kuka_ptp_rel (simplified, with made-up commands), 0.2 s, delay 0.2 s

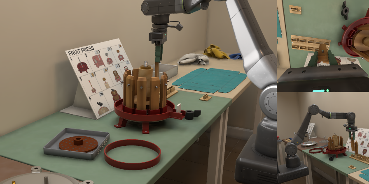R joints 18 43 54 0 83 -30, 618 -249 211, 0 0 -100, -21 98 0, 33. Torso joints 378. Base. Camera -51 1274 542, 43 -86 -28, -89 -45 2

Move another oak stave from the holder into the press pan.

PTP_REL {A1 -4.00, A2 -4.95, A3 6.64, A4 -0.08, A5 -1.74, A6 -12.76}
GRIP(0.0)
